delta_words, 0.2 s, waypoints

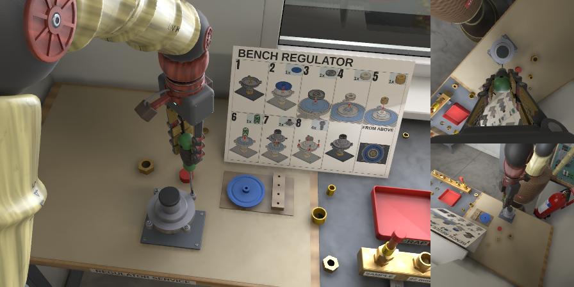R -46 688 524, 0 100 1, -67 0 75, 30. Camera 950, 0 79 61, 100 -1 0

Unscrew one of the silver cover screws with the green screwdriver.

R up 1 near 1 cw 32 close 9
